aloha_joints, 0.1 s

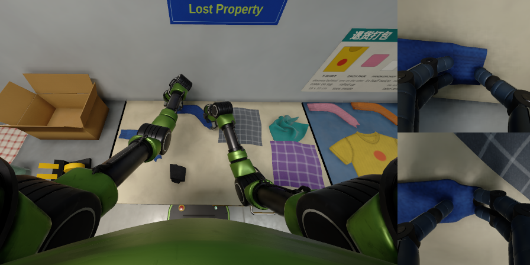R joints -15 11 91 14 -63 156, 579 -69 822, 2 -3 -100, -80 -60 0, 25, tips 0 -22 146, 12 20 147, -12 21 147. L joints -14 39 46 -40 -91 -72, 693 151 823, 11 0 -99, -2 100 0, 25, tips 0 21 146, 12 -21 147, -12 -20 147. Torso joints 635. Base. Head 0 62. Camera 99 0 1622, 47 0 -89, 0 -100 0
[-0.236, 0.683, 0.810, -0.699, -1.594, -1.253, 0.20, 0.000, 0.021, 0.146, 0.012, -0.021, 0.147, -0.012, -0.020, 0.147, -0.263, 0.185, 1.584, 0.236, -1.104, 2.718, 0.20, 0.000, -0.022, 0.146, 0.012, 0.020, 0.147, -0.012, 0.021, 0.147, 0.635, 0.000, 0.000, 0.000, 0.000, 1.084]

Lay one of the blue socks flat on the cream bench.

[-0.237, 0.681, 0.811, -0.699, -1.594, -1.252, 0.20, 0.000, 0.021, 0.146, 0.012, -0.021, 0.147, -0.012, -0.021, 0.147, -0.262, 0.185, 1.579, 0.237, -1.100, 2.717, 0.20, 0.000, -0.022, 0.146, 0.012, 0.020, 0.147, -0.012, 0.021, 0.147, 0.635, 0.000, 0.000, 0.000, 0.003, 1.083]
